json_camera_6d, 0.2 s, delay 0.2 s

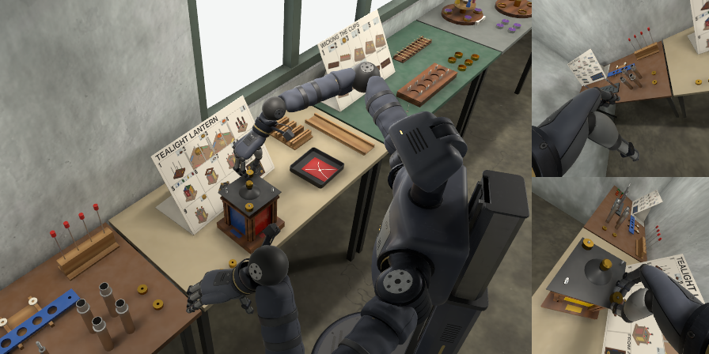R -52 -17 1581, 0 71 70, -82 40 -40, 16, tips 15 30 124, 24 61 125, 7 61 125, -10 42 56, -22 42 51. L -92 270 1064, 0 71 70, 97 18 -18, 96, tips 15 12 123, 21 -106 124, 4 -106 125, -13 -107 122, -28 -104 102. Base. Camera 1287, 0 -71 -70
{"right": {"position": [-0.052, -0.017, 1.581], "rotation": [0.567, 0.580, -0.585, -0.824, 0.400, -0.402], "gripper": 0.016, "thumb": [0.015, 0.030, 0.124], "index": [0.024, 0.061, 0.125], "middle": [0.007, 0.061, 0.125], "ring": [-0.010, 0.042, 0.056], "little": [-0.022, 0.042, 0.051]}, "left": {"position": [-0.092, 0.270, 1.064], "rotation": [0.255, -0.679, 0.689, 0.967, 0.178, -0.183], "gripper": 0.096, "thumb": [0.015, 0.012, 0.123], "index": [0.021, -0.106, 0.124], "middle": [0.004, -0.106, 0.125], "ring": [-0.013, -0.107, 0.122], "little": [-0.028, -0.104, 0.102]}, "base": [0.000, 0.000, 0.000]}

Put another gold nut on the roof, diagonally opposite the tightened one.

{"right": {"position": [-0.053, -0.018, 1.584], "rotation": [-0.028, 0.703, -0.711, -1.000, -0.019, 0.022], "gripper": 0.002, "thumb": [0.017, 0.043, 0.120], "index": [0.023, 0.055, 0.123], "middle": [0.006, 0.056, 0.123], "ring": [-0.011, 0.043, 0.056], "little": [-0.022, 0.041, 0.051]}, "left": {"position": [-0.093, 0.270, 1.065], "rotation": [0.255, -0.678, 0.689, 0.967, 0.177, -0.184], "gripper": 0.096, "thumb": [0.015, 0.012, 0.123], "index": [0.021, -0.106, 0.124], "middle": [0.004, -0.106, 0.125], "ring": [-0.013, -0.107, 0.122], "little": [-0.028, -0.104, 0.102]}, "base": [0.000, 0.000, 0.000]}
